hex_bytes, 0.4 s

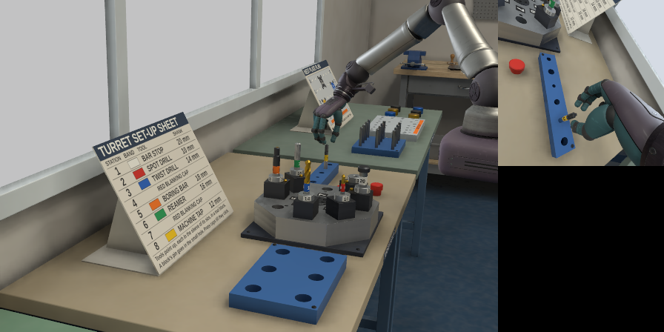R 261 460 1946, 0 100 0, -87 0 -49, 26, tips 15 26 124, 24 67 125, 6 67 125, -10 40 66, -22 39 59. Base. Camera 590, 1 27 96, 100 -2 0

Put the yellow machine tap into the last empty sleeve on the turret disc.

80A8088E7800800800D498008458037FF7C97FA8037BE800800800800800800800800800800
